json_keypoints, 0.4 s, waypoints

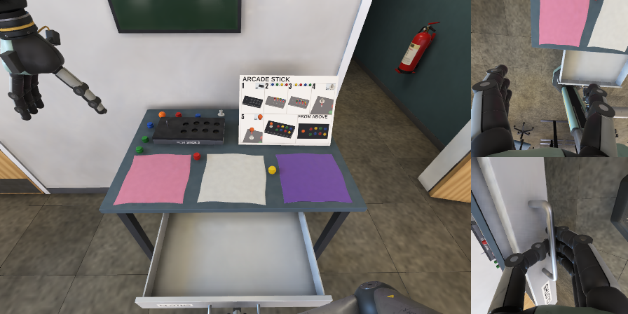R 260 -4 732, 71 -1 -71, -71 1 -71, 0, tips 0 -3 142, 23 3 146, 0 8 147, -23 4 145. L 558 374 1224, 0 0 -100, 0 -100 0, 126, tips 0 76 145, 23 -74 147, 0 -74 147, -23 -74 147. Base. Head 0 45. Camera 137 1 1495, 70 0 -71, 0 -100 0
{"right": {"points": [175.2, -2.0, 817.0, 267.3, -3.6, 739.5, 253.2, -3.4, 725.3], "thumb": [0.0, -3.1, 141.5], "index": [23.0, 3.2, 145.8], "middle": [0.0, 7.8, 147.2], "ring": [-23.0, 3.6, 145.4]}, "left": {"points": [558.2, 373.7, 1344.4, 558.2, 300.7, 1224.4, 557.7, 446.8, 1224.5], "thumb": [0.0, 75.7, 144.9], "index": [23.0, -74.0, 146.6], "middle": [0.0, -74.0, 146.5], "ring": [-23.0, -74.1, 146.5]}, "base": [0.0, 0.0, 0.000], "head": [0.000, 0.785]}

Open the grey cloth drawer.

{"right": {"points": [168.5, 0.2, 821.8, 260.3, -0.9, 743.9, 246.2, -0.7, 729.7], "thumb": [0.0, -3.9, 141.4], "index": [23.0, 2.3, 145.8], "middle": [0.0, 6.9, 147.2], "ring": [-23.0, 2.6, 145.4]}, "left": {"points": [557.9, 374.2, 1344.7, 557.9, 301.1, 1224.7, 557.4, 447.2, 1224.7]}, "head": [-0.002, 0.784]}
